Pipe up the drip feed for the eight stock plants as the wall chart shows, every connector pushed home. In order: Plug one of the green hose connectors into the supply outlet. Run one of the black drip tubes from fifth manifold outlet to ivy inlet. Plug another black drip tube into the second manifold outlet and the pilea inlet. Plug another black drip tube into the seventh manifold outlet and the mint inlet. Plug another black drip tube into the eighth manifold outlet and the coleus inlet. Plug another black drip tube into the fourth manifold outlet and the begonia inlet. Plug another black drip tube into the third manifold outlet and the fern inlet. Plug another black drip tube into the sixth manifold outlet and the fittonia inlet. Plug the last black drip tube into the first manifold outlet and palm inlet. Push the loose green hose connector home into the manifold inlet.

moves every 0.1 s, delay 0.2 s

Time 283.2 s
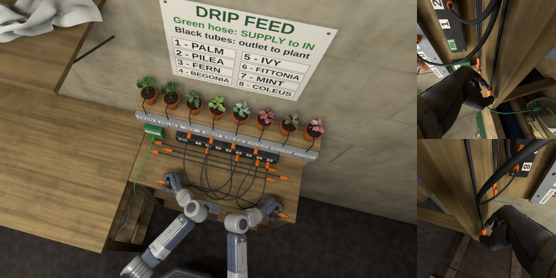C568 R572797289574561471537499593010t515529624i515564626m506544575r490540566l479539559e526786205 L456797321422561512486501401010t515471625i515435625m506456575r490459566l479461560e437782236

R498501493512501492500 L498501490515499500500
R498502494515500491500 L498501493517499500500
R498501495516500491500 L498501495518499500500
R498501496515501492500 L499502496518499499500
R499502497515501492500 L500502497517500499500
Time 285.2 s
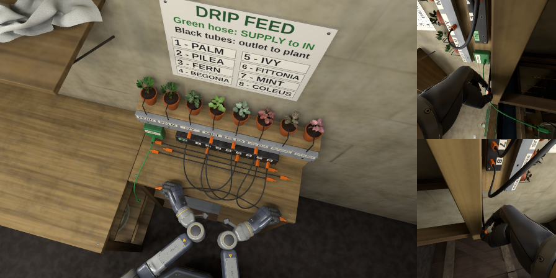C568 R571798286587549493533453582000t515536624i516560625m506544572r490540564l479539558e525791189 L454798316421549536489548413000t515464624i516441625m506456571r491460563l479461556e430788225

Rt502514495m500500497r500500497 Lm500500497r500500497l500500498
R500498499i502487496m500500497l500501498 L500497498
R499494497m500500497r500500497l500500498 L499494497t502485495m500500497r500499497l500499498
R498491494 L498492495
R498490492m500500497r500501497l500501498 L497490492m500500497r500499498l500499498
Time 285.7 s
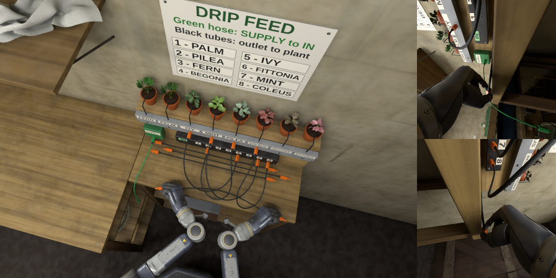C568 R571798286587549493533453582000t515537624i516559625m507544568r490540561l479540554e525791189 L454798316421549536489547413000t515464624i516441625m507456568r490460559l479460554e430788225

R497490491 L497489490
R497489489m500500497r500501498l500501498 L497488489m500500497r500499498l500499499
R497490490 L497491491
L499495495
Rm500501499r499501499l500501500
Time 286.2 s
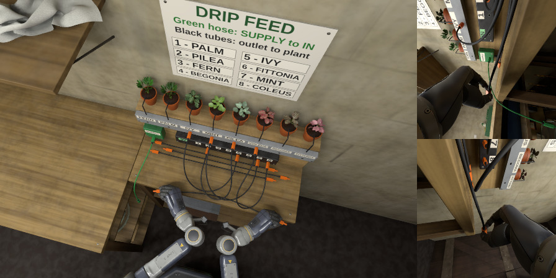C568 R570792281587549493533453582000t515537624i516559625m507544564r490541557l478541552e524791186 L453792311421549536489547413001t515464624i516441625m507456563r490458556l478459551e429789222

hold
hold
L499500499
hold
hold
hold
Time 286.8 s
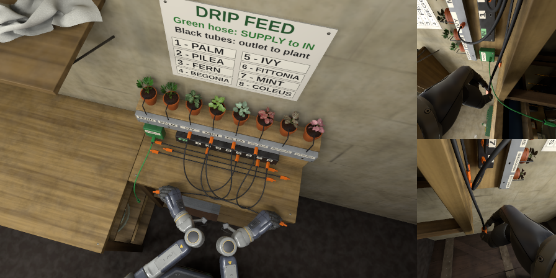C568 R570792281587549493533453582001t515537624i516559625m507545563r490542556l478542551e524791185 L453792311421549536489547413000t515464624i516441625m507456563r490458556l478459551e428789222

hold
L500499499
R499496497499497500500i502486494r500501499 L501497497500502500500
R496487493496491501500 L502491491499509500500t503484494i503516494m500499500r499499500
R494480488495486502500 L503486485499515500500
R493477486495483502500 L503484483499517499500
R493477487494483501500 L502484484499517499500
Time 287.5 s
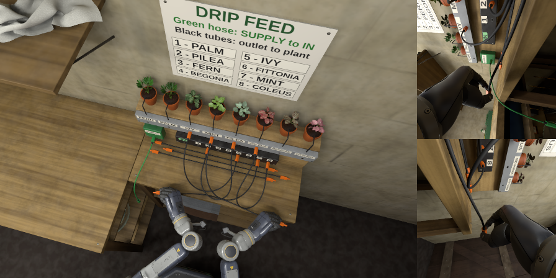C568 R569789279587550499526457586001t515537624i516559624m507545563r490543556l478542551e524791182 L454790309425550543481546413001t515464624i516441625m507455563r490458556l478459551e426790219

R494478489494483501500 L503485485499517500500
R494478489494483502500 L503485486499517500500
R494477488494483502500 L503485486499517500500
R494476489494483501500 L503484486499517500500
R495476491494483500500 L506484487499517500500
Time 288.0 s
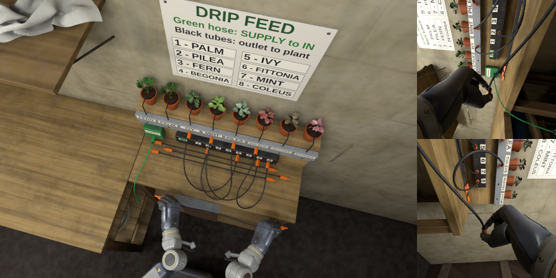C568 R565775273581555523494468595001t515537624i516559624m507545563r490543556l478542551e521791168 L457781300445552565452545424001t515464624i516441625m507455563r490457556l478459551e416791199

R495476495495483500500 L511483490500516500500
R495475499495483499500 L516482493500516500500
R495474502494483498500 L519482495499517500500
R495473504494483497500 L521481496500517500500
R495473504495483497500 L522481496500517500500
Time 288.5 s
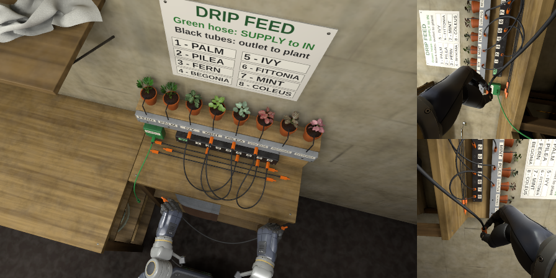C568 R562763271572557540467477592001t515537624i516559624m507545563r490543556l478542551e521792173 L464772296466553578432543441001t515464624i516441625m507455563r490457556l478459551e414791192

R495473504495483498500 L522482496499517501500
R496473504495483498500 L522482498500517501500
R497475506495483497500 L521483499500517500500
R498480508495483497500 L520486501500518500500
R500485511497483498500t503515495i502486495 L519490506500518501500
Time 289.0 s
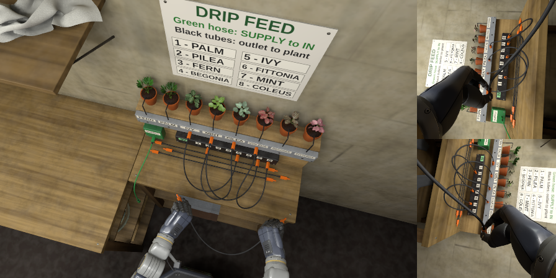C568 R560748275559557556438489577001t515537624i516559624m507545563r490543556l478542551e531788196 L477762296492553584416542465001t515464624i516441625m507455563r490457556l478459551e417791198

R502490515498483498500 L517494510501518501500
R504494518499484498500 L515496513502518500500
R504496520499484498500 L514498515501518499500
R504497520500483498500 L514498515501519500500
R504497520500483498500 L514498516502519500500
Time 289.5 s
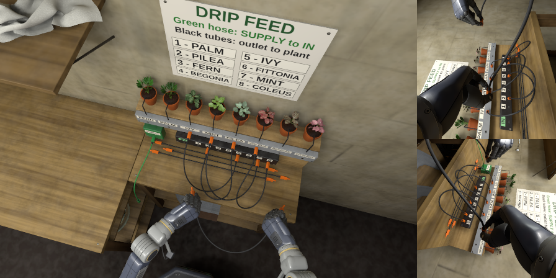C568 R560742284542558570416496554001t515537624i516559624m507545563r490543556l478542551e542780211 L488758301519552583409541496001t515464624i516441625m507455563r490457556l478459551e421791210

R504497519500484498500 L515498516502518500500
R504498520500485499500 L515499516502516499500
R504500522500488499500 L515503517501513499500
R504503523500492499500 L516509519501510500500
R503507525500495499500 L518515521501506500500e501491521
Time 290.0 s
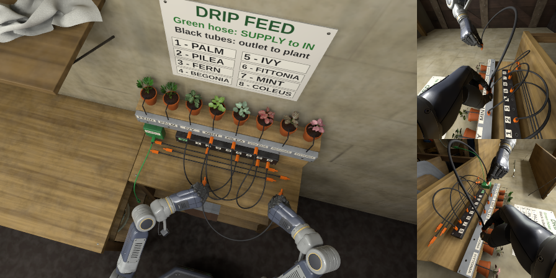C568 R562741296521557579403499526001t515537624i516559624m507545563r490543556l478542551e550772219 L497758310546549574413541526001t515464624i516441625m507455563r490457556l478459551e422788226

R503509527 L519519522
R503510527 L518521523
R503510527 L519521522
R503509526 L518521522500500500500
R503509524 L517520520
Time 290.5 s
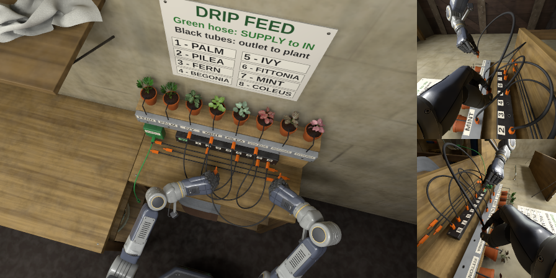C568 R563746311516558580402500520001t515537624i516559624m507545563r490543556l478542551e551767223 L508768323551549571415541533001t515464624i516441625m507455563r490457556l478459551e424783237

R502508521 L514517518
R501506518 L512514515
R501505515 L511511512
R501504511 L508508509
R500502505 L503504504
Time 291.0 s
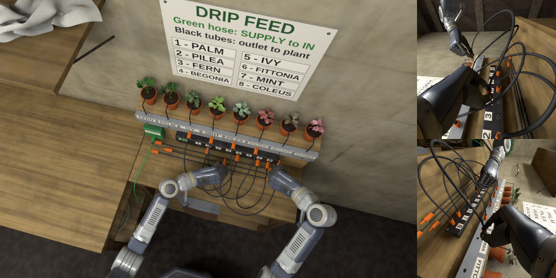C568 R565751325516557580402500520001t515537624i516559624m507545563r490543556l478542551e552763228 L517778335551549571415541533001t515464624i516441625m507455563r490457556l478459551e430778245

hold
hold
hold
hold
hold
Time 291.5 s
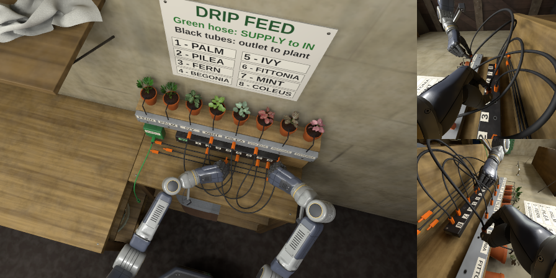C568 R565752326516557580402500520001t515537624i516559624m507545563r490543556l478542551e552762228 L518779336551549571415541533001t515464624i516441625m507455563r490457556l478459551e431777246

L500500501
hold
L500500500
hold
hold
